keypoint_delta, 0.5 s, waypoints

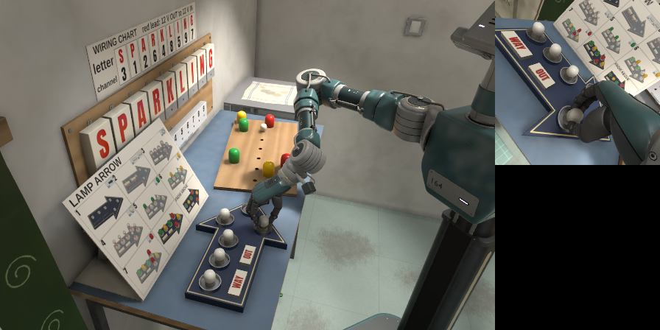R 69 697 777, 0 100 -1, -100 0 -10, 19, tips 16 31 124, 24 65 126, 5 64 125, -10 43 56, -22 42 51. Base. Camera 758, 2 55 83, 100 -3 0

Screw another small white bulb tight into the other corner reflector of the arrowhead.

R499500498490499479508499522t500500500i500501500m500501500r500499500l501499501 B500500500
